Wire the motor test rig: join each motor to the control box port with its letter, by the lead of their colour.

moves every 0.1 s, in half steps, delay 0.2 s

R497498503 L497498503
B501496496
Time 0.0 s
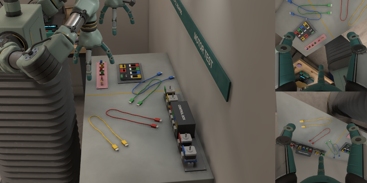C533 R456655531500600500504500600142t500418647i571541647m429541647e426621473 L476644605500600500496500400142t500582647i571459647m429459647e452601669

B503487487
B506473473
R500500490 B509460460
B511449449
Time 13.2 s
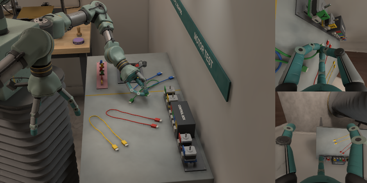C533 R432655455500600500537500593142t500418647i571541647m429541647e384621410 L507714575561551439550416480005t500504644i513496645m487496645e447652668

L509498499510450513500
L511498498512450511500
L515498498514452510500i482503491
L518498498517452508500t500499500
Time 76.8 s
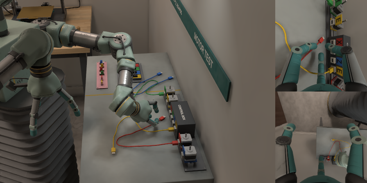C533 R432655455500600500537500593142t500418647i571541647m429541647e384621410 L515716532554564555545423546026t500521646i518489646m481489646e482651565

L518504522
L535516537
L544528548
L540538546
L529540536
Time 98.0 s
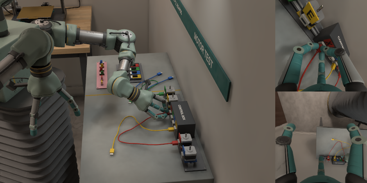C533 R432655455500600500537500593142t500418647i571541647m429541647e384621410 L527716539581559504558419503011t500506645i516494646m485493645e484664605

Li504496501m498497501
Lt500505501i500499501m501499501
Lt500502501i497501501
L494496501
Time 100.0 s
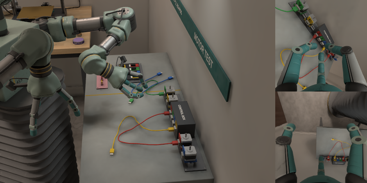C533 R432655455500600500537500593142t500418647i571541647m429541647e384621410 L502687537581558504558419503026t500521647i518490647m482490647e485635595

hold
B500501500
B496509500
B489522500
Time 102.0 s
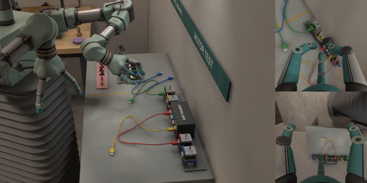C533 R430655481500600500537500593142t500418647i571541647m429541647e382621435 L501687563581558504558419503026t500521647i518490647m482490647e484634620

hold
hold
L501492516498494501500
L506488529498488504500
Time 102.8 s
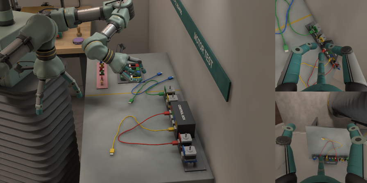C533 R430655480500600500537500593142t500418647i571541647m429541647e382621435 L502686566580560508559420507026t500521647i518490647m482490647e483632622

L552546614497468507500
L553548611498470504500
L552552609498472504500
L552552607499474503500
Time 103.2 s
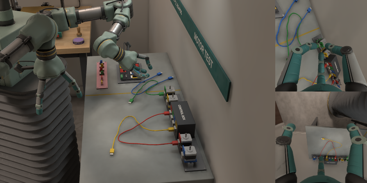C533 R430655480500600500537500593142t500418647i571541647m429541647e382621435 L510692585574564523560423521026t500521647i518490647m482490647e482636636

L553556604501476502500
L553560601501476502500
L554564598503478501500
L555564593502480499500
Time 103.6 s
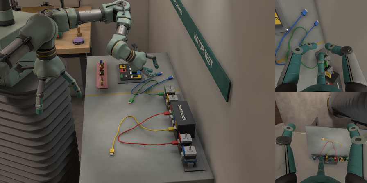C533 R430655480500600500537500593142t500418647i571541647m429541647e382621435 L519701602569565533558424530026t500521647i518490647m482490647e479645650

L549560578502484499500
L541552562
L527538540502494499500
L516524523
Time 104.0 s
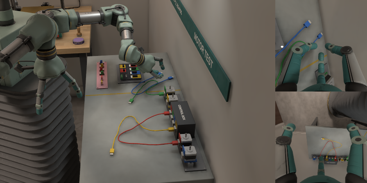C533 R430655480500600500537500593142t500418647i571541647m429541647e382621435 L528712617564565541554424535026t500521647i518490647m482490647e475653658

L508510509
L502504503500500500500
hold
hold
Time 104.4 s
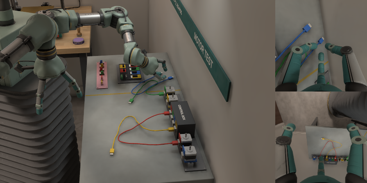C533 R430655480500600500537500593142t500418647i571541647m429541647e382621435 L531716621564564543553423536026t500521647i518490647m482490647e474656660

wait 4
L497496499
hold
hold
L508500505
L520504513
L538516523500498500500
L550528530
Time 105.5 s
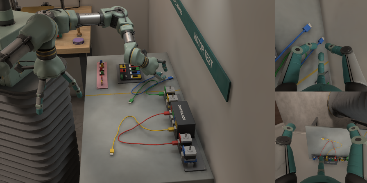C533 R430655480500600500537500593142t500418647i571541647m429541647e382621435 L531716621564564543553423536026t500521647i518490647m482490647e474656660

L546536528500496500500
L534540521
L518534510
L508526505
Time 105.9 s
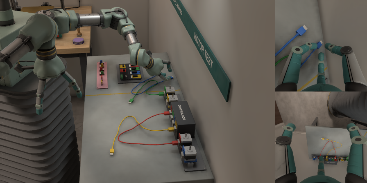C533 R430655480500600500537500593142t500418647i571541647m429541647e382621435 L538720625563564544553424537026t500521647i518490647m482490647e474658660

L501516502
hold
Li500496501m499496501
hold
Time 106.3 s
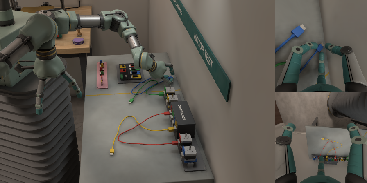C533 R430655480500600500537500593142t500418647i571541647m429541647e382621435 L541725626563564544553423537024t500521647i518492646m483492646e474660658

Li500494501m498494501
Lm498493502
Li500493501
L498506504t500495500i496497501m502498502
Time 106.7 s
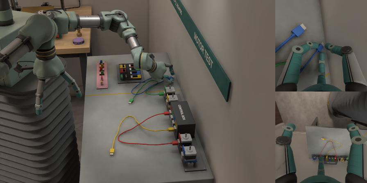C533 R430655480500600500537500593142t500418647i571541647m429541647e382621435 L541725626563564544553423537023t500521647i518493646m483493645e474660658

Li496498501m503499501
Lt500495500i496499501m503499501
Lt500495500i495499501m504499501
Lt500495500i499496501m502498501
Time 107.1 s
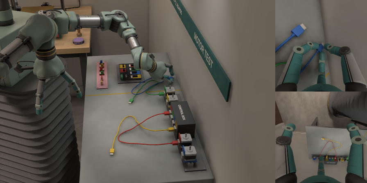C533 R430655480500600500537500593142t500418647i571541647m429541647e383621435 L541725626563564544553423537019t500517647i517494646m484494646e474660658

Lt500495500m499496501
Lt500495500
Lt500495500
Lt500495500
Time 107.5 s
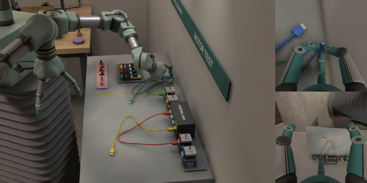C533 R430655480500600500537500593142t500418647i571541647m429541647e382621435 L541725626563564544553423537012t500511647i515495646m486495646e474660658

Lt500499499i498497500m501497500
Lt500497498i494500498m506500498
Lt500495496i490502496m510502496
Lt500493496i488503495m512503495
hold
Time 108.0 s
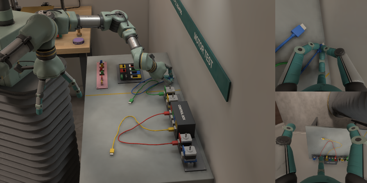C533 R430655480500600500537500593142t500418647i571541647m429541647e382621435 L541725626563564544553423537009t500507646i515495646m485495645e474660658

Lt500495498
Lt500496498
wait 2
L488492500t500494497i487503494m513503494
L477480498i486503494
L459462490m514503494
L444444478500504500500i486504493m514504493
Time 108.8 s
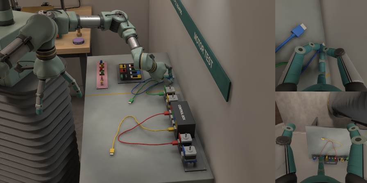C533 R430655480500600500537500593142t500418647i571541647m429541647e382621435 L541726626563564544553423537006t500505645i514496645m486496645e474661658

L430432456499508498500t500496498
L422428435500512500500t500497498
L421432415500514500500i485504492
L424442401500516500500
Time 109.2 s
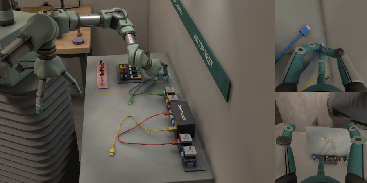C533 R430655480500600500537500593142t500418647i571541647m429541647e382621435 L535720624563564543553424536005t500503644i514495646m487495645e473658661

L433452389500516500500
L438460381500518500500
L445468374500518500500m515504492
L450474371500518500500
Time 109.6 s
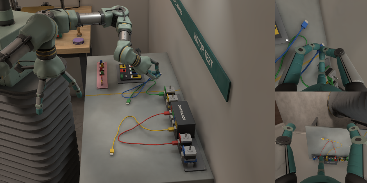C533 R430655480500600500537500593142t500418647i571541647m429541647e382621435 L522709608567564537556423532005t500504644i513496645m487495645e477653654

L456480369500518500500
L461486366500518500500t500497499
L468492365500518500500t500498499
L472496364500520500500
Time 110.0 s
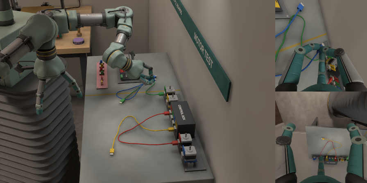C533 R430655480500600500537500593142t500418647i571541647m429541647e382621435 L514705588570564530559423526005t500504644i513496645m487495645e483649637

L479500364500520500500
L484504364500520500500
L491508364498520501500i484504492e489542396
L498514365498520501500e485554404
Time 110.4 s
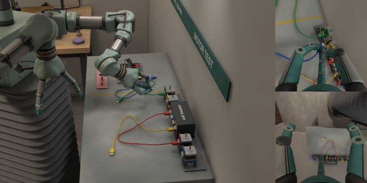C533 R430655480500600500537500593142t500418647i571541647m429541647e382621435 L510705565573564523561423519005t500504644i513496645m487495645e484647617

L509518367498522501500e480564411
L520524370500522500500i485503492m516504492e475568414
L537532378499522498500e473564427
L553536392499520498500t500498499i484503492
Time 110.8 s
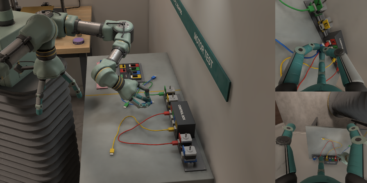C533 R430655480500600500537500593142t500418647i571541647m429541647e382621435 L509706546575565516563424514005t500504644i513496645m487495645e482653601

L562536421499516498500
L559530451
L548522479m516503492
L532512494
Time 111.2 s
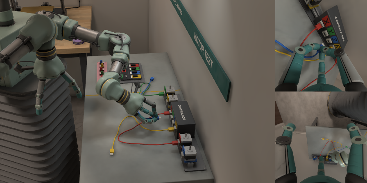C533 R430655480500600500537500593142t500418647i571541647m429541647e382621435 L517713524576565507564424506005t500504644i513495645m487495645e478662589

L517506501
L507502503
L502500503
hold
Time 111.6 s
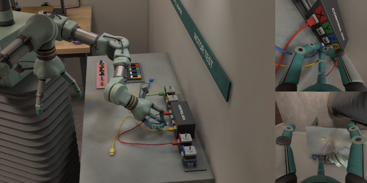C533 R430655480500600500537500593142t500418647i571541647m429541647e383621435 L523716521576564506564424505005t500504644i513496645m487495645e477664587

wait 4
Li483503491
L499496506
hold
hold
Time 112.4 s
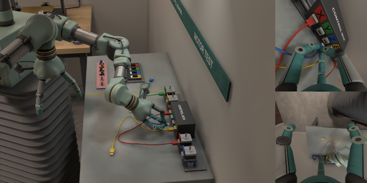C533 R430655480500600500537500593142t500418647i571541647m429541647e382621435 L524716521576564505564423505005t500504644i513495645m487495645e477664587

hold
hold
L508500505500498493500
L513500506500498486500
L516502507
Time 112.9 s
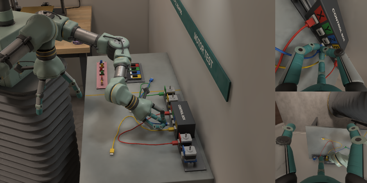C533 R430655480500600500537500593142t500418647i571541647m429541647e382621435 L524716521576564505564423505005t500504644i513495645m487495645e477664588

L515500505
L512498504t500494497i487505494m513505494
L512496504
hold
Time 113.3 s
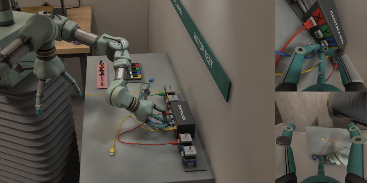C533 R430655480500600500537500593142t500418647i571541647m429541647e382621435 L526717522580560506559420505005t500504644i513496645m487495645e477666587

L508496505499498498500i486505493
Lt500495497
hold
hold
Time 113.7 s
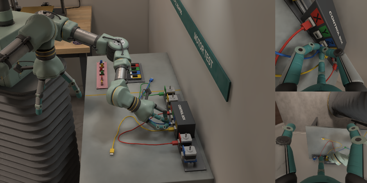C533 R430655480500600500537500593142t500418647i571541647m429541647e382621435 L527716522580559506559420505005t500502644i514495646m487495645e477665587

hold
L508498505t500491495i481508490m518508490
L510498505t500490494i480508488m519509489
L513498506
L516498507i480509488
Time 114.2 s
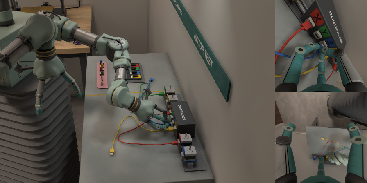C533 R430655480500600500537500593142t500418647i571541647m429541647e383621435 L528716522580559506559419505004t500501643i513495646m487494645e477666587

L516500507
L516500507
hold
hold
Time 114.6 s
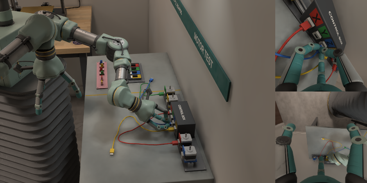C533 R429655480500600500537500593142t500418647i571541647m429541647e383621435 L528716522580559506559420505003t500500643i513495645m487494645e477666587

hold
L511496507
L509494506
hold
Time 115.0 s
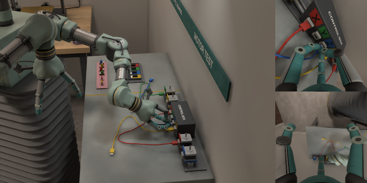C533 R429655480500600500537500593142t500418647i571541647m429541647e383621435 L529717522580559506559420505003t500499642i513495645m487494645e477666587

hold
L509502506
L509506506
L509508506
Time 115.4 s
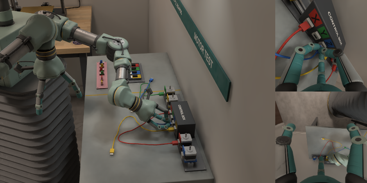C533 R430655480500600500537500593142t500418647i571541647m429541647e383621435 L529716522580559506559420505003t500499642i513495645m487494645e477665587

L509504506
L509498506
L509494506
L509492506
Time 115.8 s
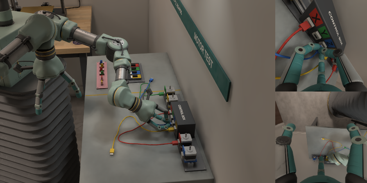C533 R429655480500600500537500593142t500418647i571541647m429541647e383621435 L529717522580559506559419505003t500499642i513495645m487494645e477666587

L509494506
L506502506
L504506507
L504508507
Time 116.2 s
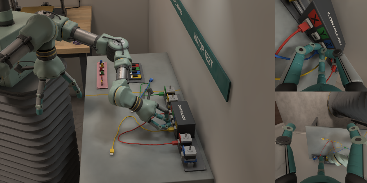C533 R430655480500600500537500593142t500418647i571541647m429541647e383621435 L529716522580559506559419505002t500498641i512498645m488496645e477665587

L503506505
L503500505
L506494506
Lt500495497
